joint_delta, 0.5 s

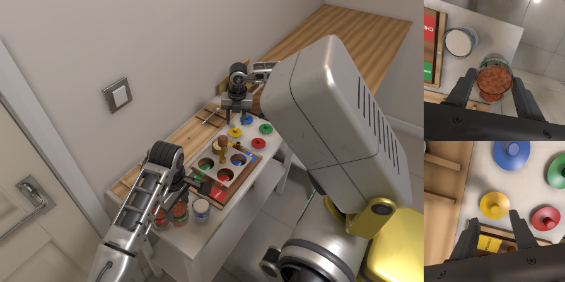R joints 100 54 -104 88 -83 85 92, 489 -313 71, -1 1 -100, -86 -51 0, 44. L joints 91 38 -77 111 96 -102 78, 392 124 135, 0 0 -100, -6 100 0, 53. Torso joints 368. Base. Camera 92 358 777, 42 -55 -72, -80 -59 -2

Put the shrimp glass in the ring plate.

R498500500500499498500500 L580307450314533521764490 B500500500
